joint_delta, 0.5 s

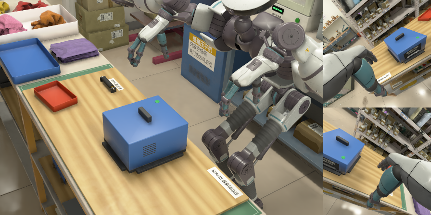R joints 141 46 -72 135 80 -105 89, 565 -93 1072, 0 0 -100, 100 -8 0, 119, tips 21 -14 152, 30 130 154, 6 130 155. L joints 101 85 -23 132 92 -95 42, 515 377 1115, 0 -1 -100, -100 7 0, 107, tips 22 6 153, 30 -121 155, 6 -122 154. Torso joints 277. Base. Camera 1303 1100 1815, -46 -68 -57, -84 54 3

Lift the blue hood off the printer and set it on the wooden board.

R503500503500504499500500 L644305341467383404603461t500479500i500521500m500521500 T498 B500500500
